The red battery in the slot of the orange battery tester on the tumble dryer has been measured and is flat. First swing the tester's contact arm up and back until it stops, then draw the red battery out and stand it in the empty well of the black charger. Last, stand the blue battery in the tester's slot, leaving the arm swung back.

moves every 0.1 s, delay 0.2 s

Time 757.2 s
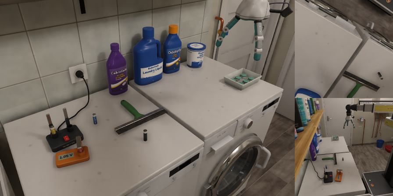C534 R579568428499600500420500440142t500418647i571541647m429541647e585506403

hold
R492500497t500504500i497498500m503498500
R479500493500499500500t500507500i494497500m506497500
R464500489500498500500t500510500i492495500m508495500
R453500485500498500500t500510500i491495500m509495500
R448500483500498500500t500509500i491495500m509495500
R447500483500497500500t500507500i491495500m509495500
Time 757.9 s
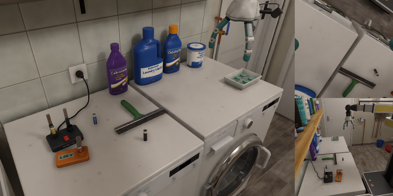C534 R569568424500600500421500439130t500427647i563537647m437537647e578506401

R447500483500497501500t500505500i491495500m509495500
R447500483500497501500t500505500i491495500m509495500
R448500483t500506500i491495500m509495500
R447500483500498500500t500507500i491495500m509495500
R447500483500497501500t500508500i490494500m510494500
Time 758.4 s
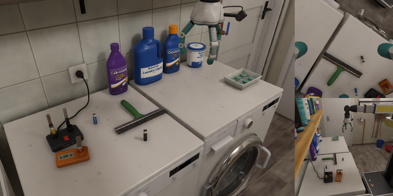C534 R540568415500600501424500435103t500438647i550529647m450529647e554506393

R447500483500497501500t500508500i490494500m510494500
R448500483499498501500t500508500i490494500m510494500
R447500483499498500500t500508500i490494500m510494500
R447500483500497500500t500508500i495497500m505497500
R447500483500497501500t500509500i495497500m505497500
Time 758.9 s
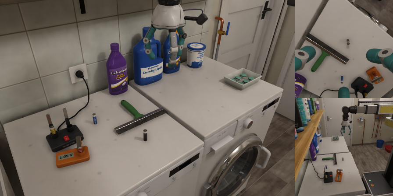C534 R512568406500600500427500432073t500450647i536521647m464521647e530506387

R447500483500497501500t500510500i496498500m504498500
R447500483
R447500483500498500500t500507498i491494497m509494497
R448500483500497501500t500502500i500500499m500500499
R448500483500497501500t500501500i501500500m499500500
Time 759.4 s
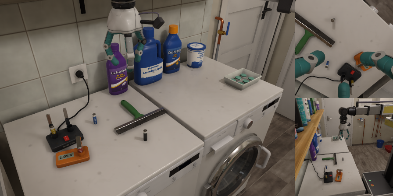C534 R483568396500600501430500429053t500463647i529517647m471517647e505506380

R448500483499498501500t500502501i504502501m496502501
R447500483499498500500
R447500483500497500500t500502500
R454500485
R466500489500498501500
